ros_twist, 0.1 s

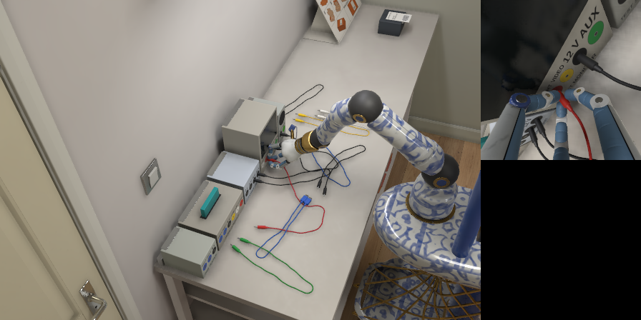R 656 -39 871, 76 4 -65, -65 -3 -76, 11, tips 0 -10 143, 11 9 146, -13 9 147. Base. Camera 68 1230 2287, 35 -61 -71, -90 -43 -8

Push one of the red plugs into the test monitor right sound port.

twist: {linear: {x: -0.030, y: 0.005, z: -0.007}, angular: {x: 0.05, y: -0.50, z: -0.04}}
gripper: {position: 0.014}
thumb: {thumb_x: 0.000, thumb_y: -0.010, thumb_z: 0.000}
index: {index_x: 0.011, index_y: 0.002, index_z: 0.000}
middle: {middle_x: 0.000, middle_y: 0.000, middle_z: 0.000}
cmd_vel: {linear: {x: 0.000, y: 0.000}, angular: {z: 0.00}}
